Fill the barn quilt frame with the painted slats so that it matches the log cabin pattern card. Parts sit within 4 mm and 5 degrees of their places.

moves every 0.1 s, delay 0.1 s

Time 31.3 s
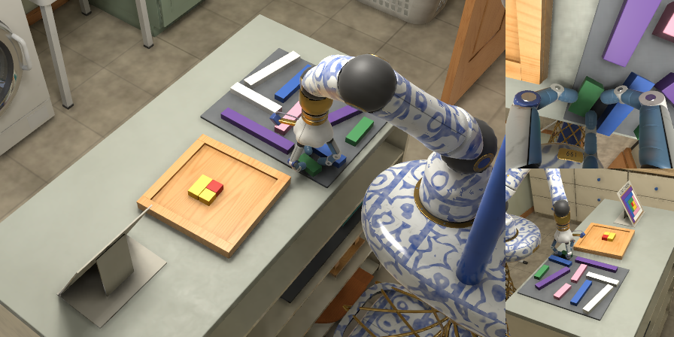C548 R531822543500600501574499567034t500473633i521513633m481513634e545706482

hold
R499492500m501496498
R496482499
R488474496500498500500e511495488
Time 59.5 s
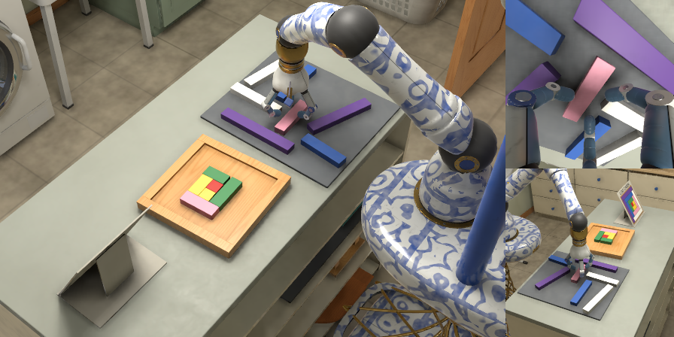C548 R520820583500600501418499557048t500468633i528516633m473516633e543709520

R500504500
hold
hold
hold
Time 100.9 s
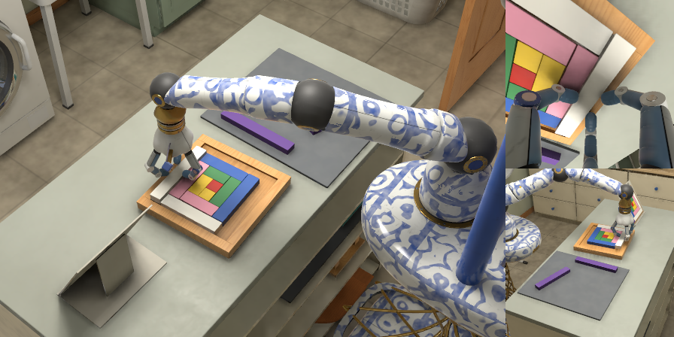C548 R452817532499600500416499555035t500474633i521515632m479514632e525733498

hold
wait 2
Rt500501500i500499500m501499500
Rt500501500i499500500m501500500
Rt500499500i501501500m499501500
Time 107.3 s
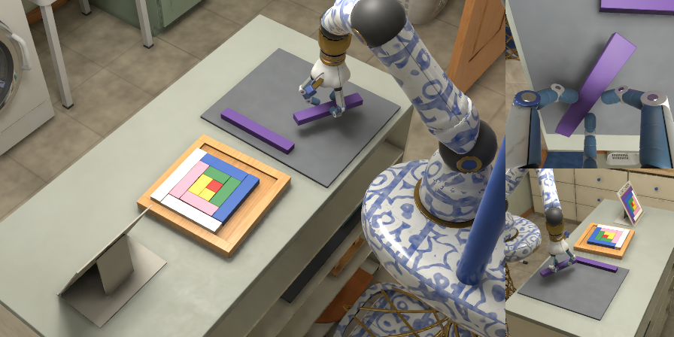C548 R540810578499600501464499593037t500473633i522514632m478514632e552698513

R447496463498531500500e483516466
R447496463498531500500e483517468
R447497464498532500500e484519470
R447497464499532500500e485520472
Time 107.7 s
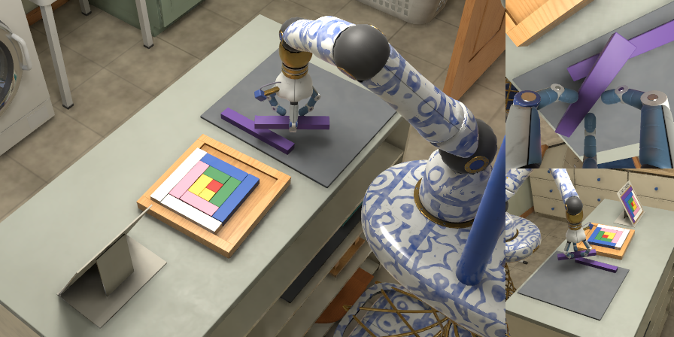C548 R517808564500600499508501600037t500473633i522514632m478514632e544705498

R448497465499531500500e486522475
R452500468499525501500e487521481
R459504472499518501500e488520487
R470509479499510501500e490516492
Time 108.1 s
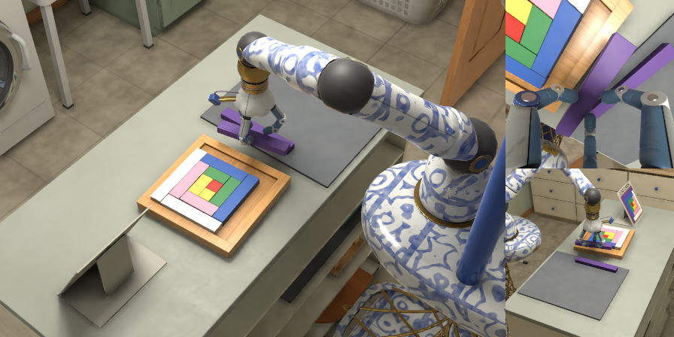C548 R495807550499600499548502588037t500473633i522514632m478514632e537714487

R480512487
R490509494
hold
hold
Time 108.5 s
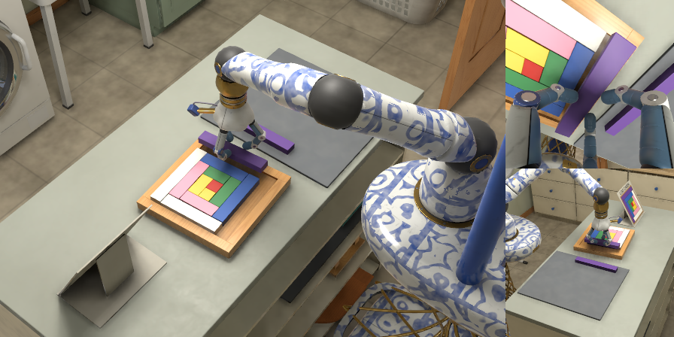C548 R485811544499600498556502583037t500473633i522514632m478514632e534719485

hold
hold
hold
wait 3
R500505501502500499500
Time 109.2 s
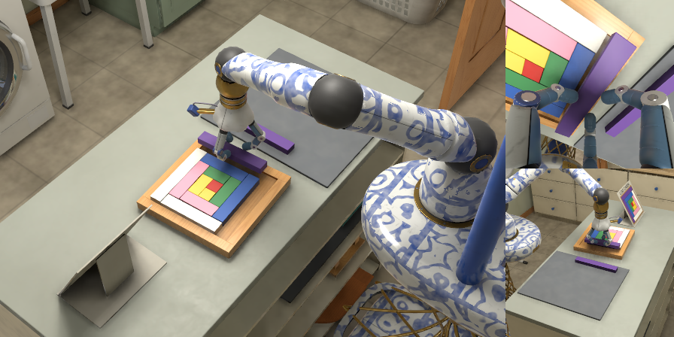C548 R485811544498600498555503583037t500473633i522514632m478514632e534719485

R500510500503499499500
R500512499
R500509498
R499505499
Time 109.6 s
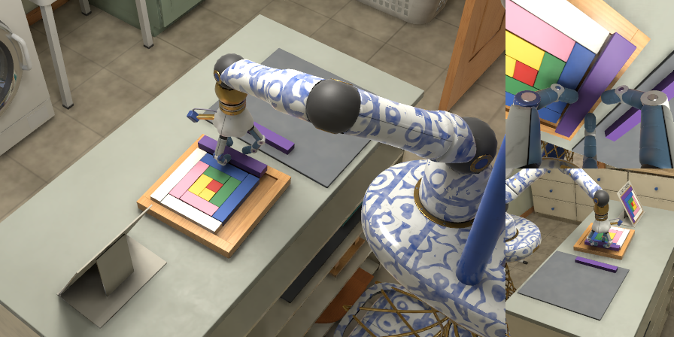C548 R485815544499600500555500584037t500473633i522514632m478514632e533721484

hold
hold
hold
R501501499
R501502498500500501500
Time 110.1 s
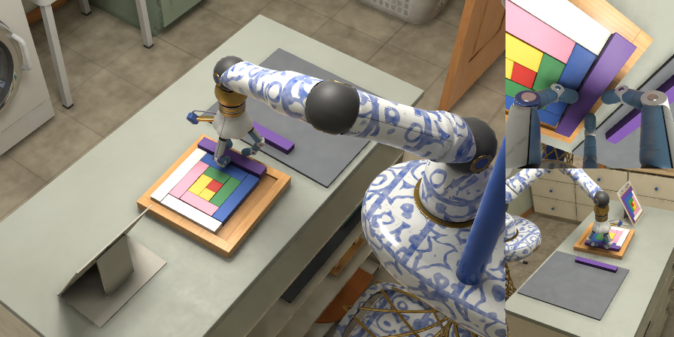C548 R485816544499600500555500584037t500473633i522514632m478514632e532722484

R500503499
R500503500
hold
hold
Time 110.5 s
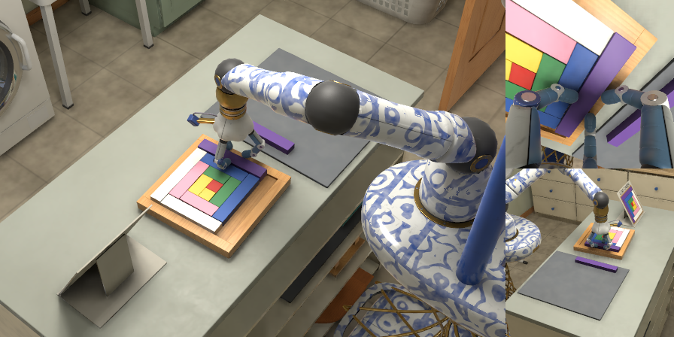C548 R485818543499600500555500584037t500473633i522514632m478514632e532722484

hold
R500500500t500501499i501499500m500499500
Rt500500501i499500500m501500500
Rt500499500i501501500m499501500
Rt500498500i502501500m498501500
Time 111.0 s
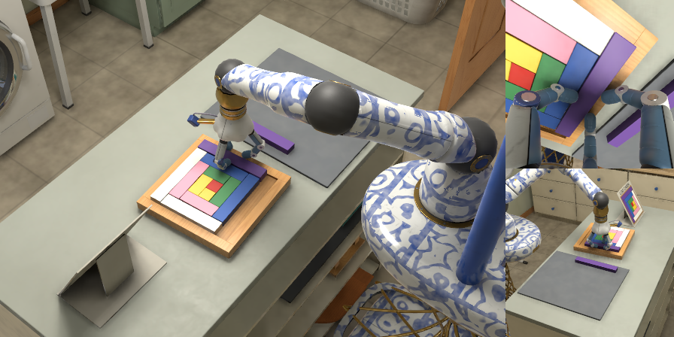C548 R485818543498600500555500584037t500473633i522514632m478514632e532722484

Rt500496499i504502500m496502500
Rm496501501
Rt500498500
hold
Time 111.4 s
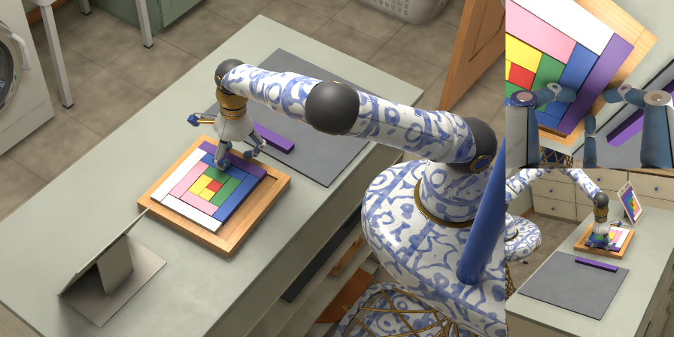C548 R485818543498600500555500584045t500469632i526516632m474515632e532722484

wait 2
R504490509500501500500t500499500i502500501m499501500
R508481520
R514482536500503500500e500494518
R519489548500505499500e495500526
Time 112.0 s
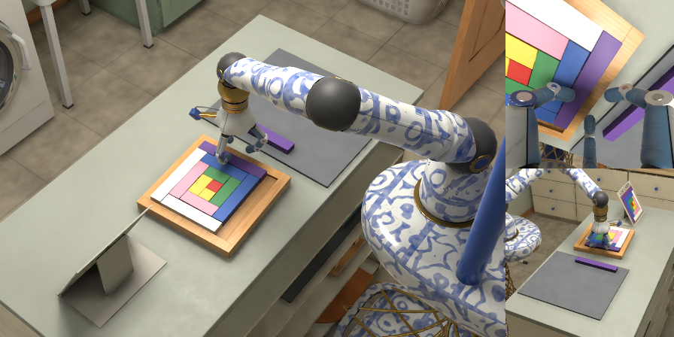C548 R487814547498600501555500583047t500468633i527516633m473516633e533720486

R521497552500505498500
R520502550500505499500
R516509538
R510512525501501500500
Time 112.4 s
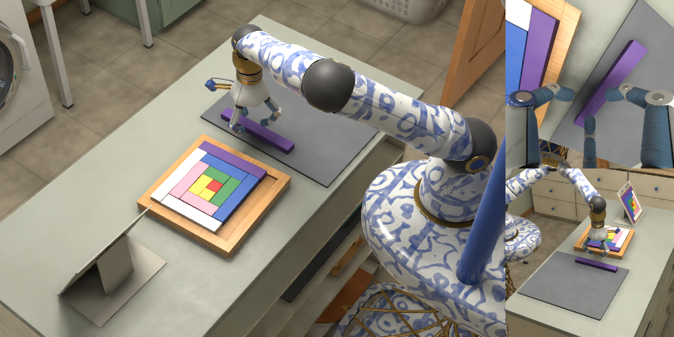C548 R496812567500600500561500579048t500468633i528516633m473516633e531720498

R505509512
hold
hold
hold
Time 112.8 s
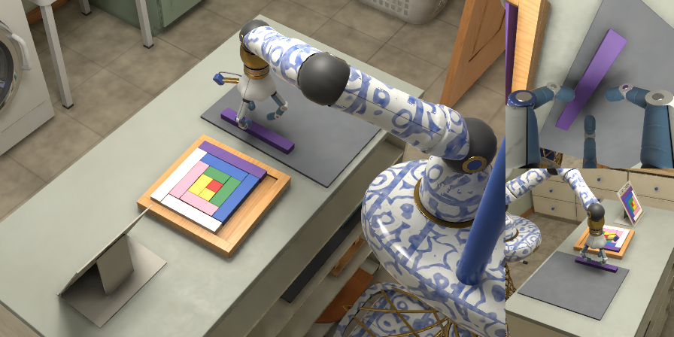C548 R499815574500600501562499579048t500468633i528516633m473516633e530722503

R500500500
hold
R500502500
R499507500
R499511500
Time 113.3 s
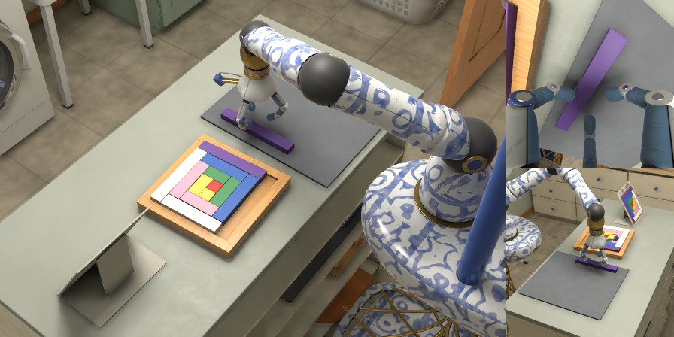C548 R499816574500600501562499579048t500468633i528516633m473516633e530722503

R499513500499500500500
R500512500
R500510500
R500506499
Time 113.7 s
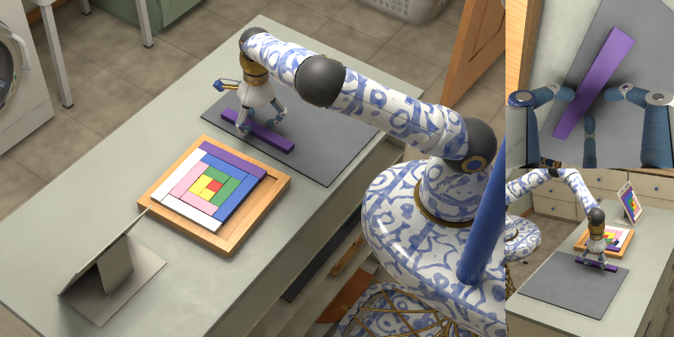C548 R499821574500600500562500579048t500468633i528516633m473516633e529725505

R500502500e498504498
hold
R500500500
hold
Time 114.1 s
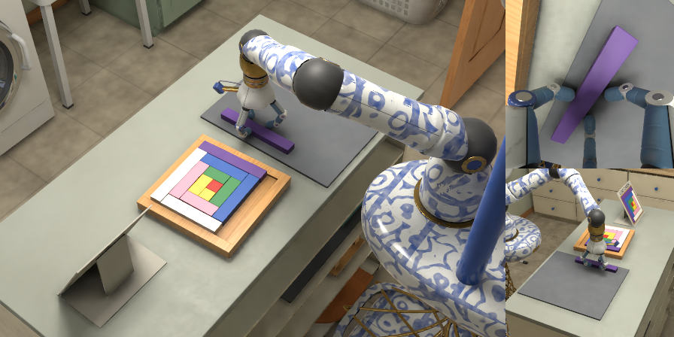C548 R499822574500600500562500579048t500468633i528516633m473516633e528726504

hold
Rt500503500i498499500m502498500
Rt500508500i493496500m507496500
Rt500511500i490495500m510494500
Rt500502500m507496500
Rt500503498i499499498m501498498
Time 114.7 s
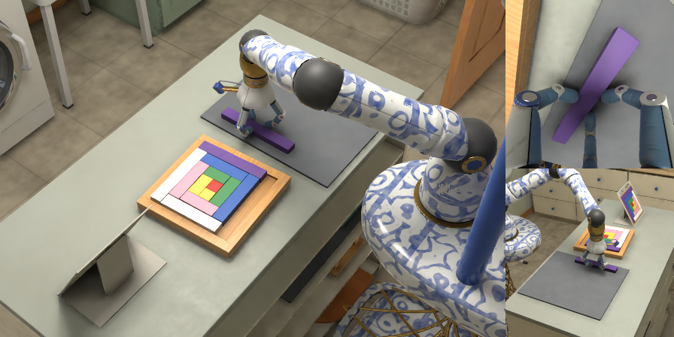C548 R499822573500600500562500579036t500473634i522514634m478514634e528726504

hold
Rt500503498i503499498m498498498
hold
hold
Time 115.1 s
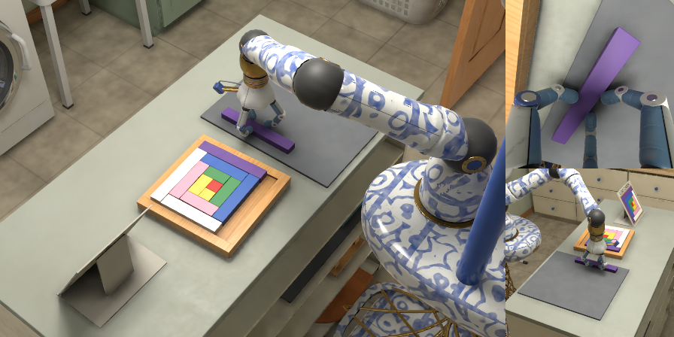C548 R499822573500600500562500579036t500473633i522514632m478514632e528726504

R500491498
R500481495500498500500
R499473485500491500500
R498472474500482500500
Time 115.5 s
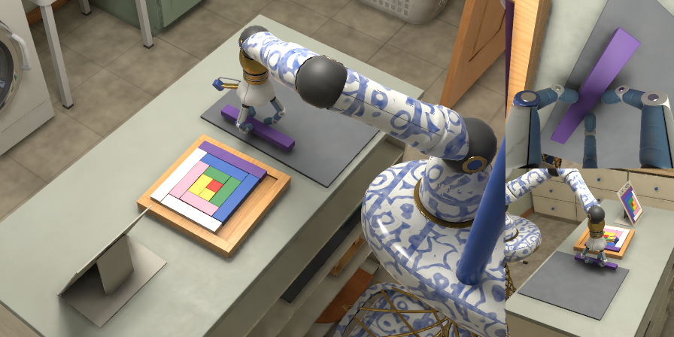C548 R499817572500600500560500580037t500473633i523514632m478514632e529724503

R497479460500470499500
R497488450499461499500e518479472
R497494445499456499500e519480472
R497495445499455499500e520481476
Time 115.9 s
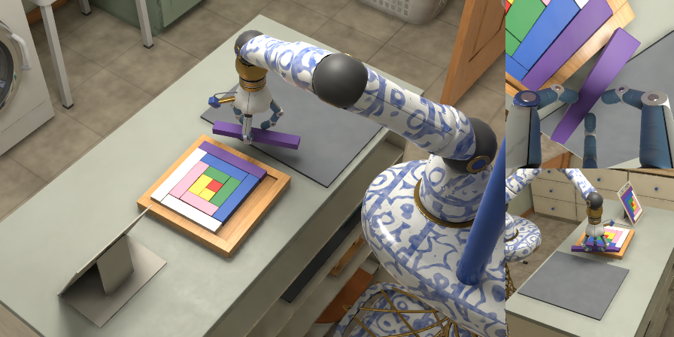C548 R496810555500600500518500598037t500473633i523514632m478514632e536714493

R497495446499455499500e521482480
R497496446498455499500e520484483
R497496445498455500500e519485486
R497497446498457500500e518487487
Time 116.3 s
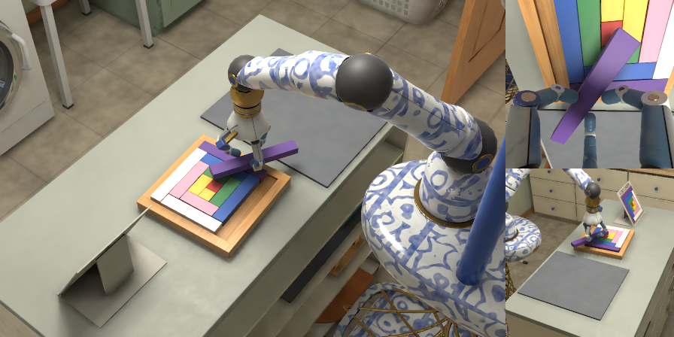C548 R494808532501600499454501589037t500473633i523514632m478514632e544706484

R497499450498463500500
R497503455499472499500
R497508466499484499500
R498511477
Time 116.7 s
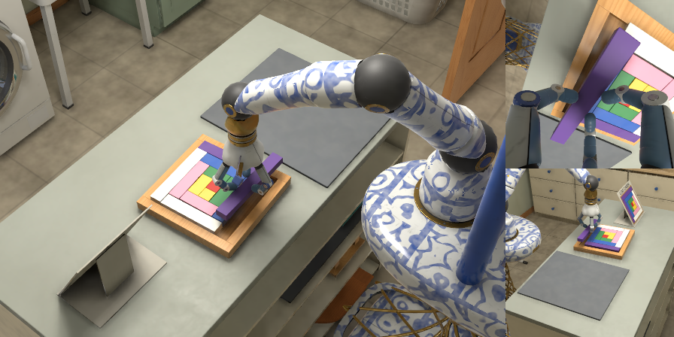C548 R492809512502600499418502557037t500473633i523514632m478514632e550702478

R499508489
hold
hold
hold
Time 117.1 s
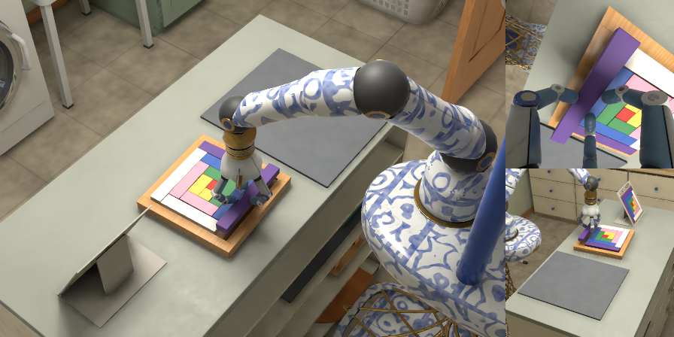C548 R491811507503600498417503555037t500473633i523514632m478514632e550704476

R500505500500500501500
R500511500501499502500
R499512501
R497509502
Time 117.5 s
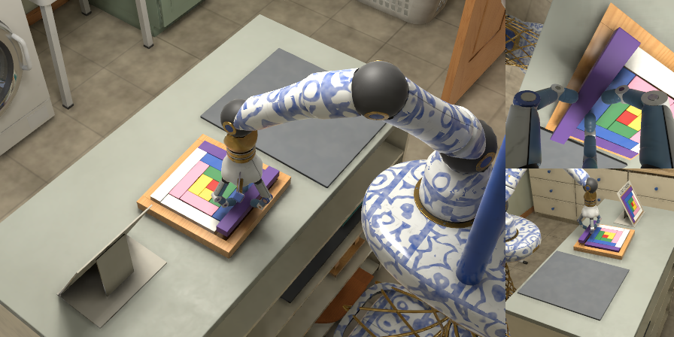C548 R491814507501600499416502555037t500473633i523514632m478514632e549704476

hold
hold
hold
hold
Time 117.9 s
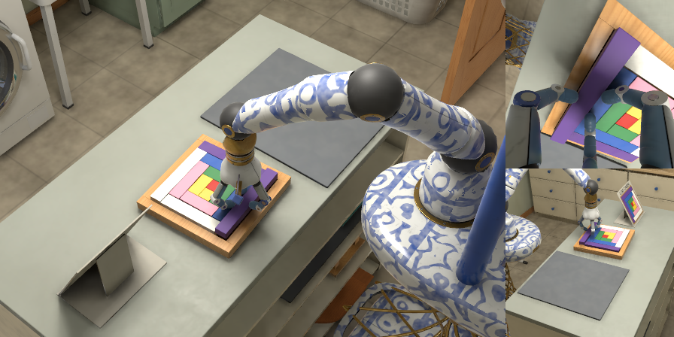C548 R490816508501600499416501555037t500473633i523514632m478514632e548705476

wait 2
R500501500
R500502500
R500503500
R500503500
